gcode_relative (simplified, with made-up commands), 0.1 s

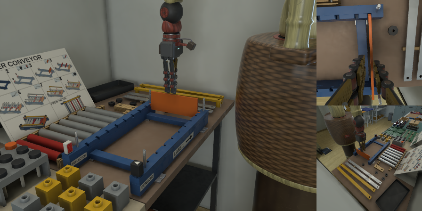R 493 82 147, 0 0 -100, 39 -92 0, 17. Base. Camera -318 766 487, 74 -56 -36, -61 -79 -2

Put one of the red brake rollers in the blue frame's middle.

G91 G1 X2.8 Y21.0 Z3.0 A0.0 B-0.2 C0.0 S33.3
